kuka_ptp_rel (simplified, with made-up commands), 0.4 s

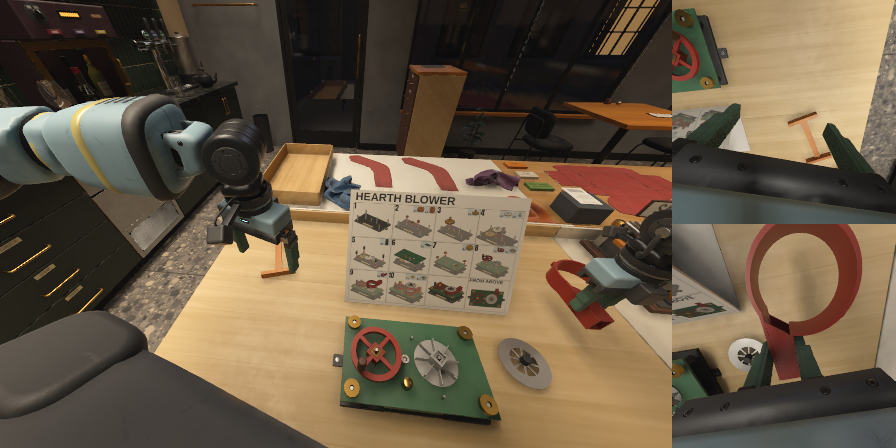R joints 102 46 -75 73 -101 93 7, 598 -370 130, 0 0 -100, 31 -95 1, 28. L joints 142 58 -110 124 103 -85 -120, 408 260 229, 0 1 -100, 6 100 1, 110. Torso joints 423. Base. Camera 184 30 560, 71 27 -65, 36 -93 0

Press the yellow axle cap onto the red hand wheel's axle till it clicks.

R: PTP_REL {A1 0.08, A2 -0.13, A3 -0.05, A4 0.09, A5 -0.04, A6 0.12, A7 0.22}
R: GRIP(0.0)
L: PTP_REL {A1 -0.04, A2 0.26, A3 -0.06, A4 -0.09, A5 -0.06, A6 0.01, A7 -0.33}
SET_base({forward 1.6, left 5.7, turn_left -1.48})
